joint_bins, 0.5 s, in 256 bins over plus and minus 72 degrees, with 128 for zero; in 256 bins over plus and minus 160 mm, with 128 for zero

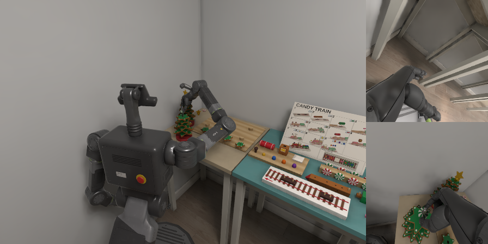R joints 89 25 -52 81 86 -85 23, 542 -39 1073, -26 26 -93, 79 61 -6, 15, tips 15 24 125, 15 64 126, 6 44 64, -10 43 57, -22 42 52. L joints -12 13 -29 61 127 -38 -47, 180 0 494, -18 -96 -22, -94 10 33, 96, tips 15 12 123, 21 -106 124, 4 -106 125, -13 -107 122, -28 -104 102. Torso joints 239. Base. Camera -620 -468 1670, 82 31 -49, 32 -95 -6

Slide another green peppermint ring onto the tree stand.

122 130 127 132 125 132 128 0 128 128 128 128 128 128 128 128 128 128 128 128 128 128 128 128 128 128 128 128 128 128 255 128 128 128 128 128 128 128 128 128 128 128 128 128 128 128 128 128 128 128
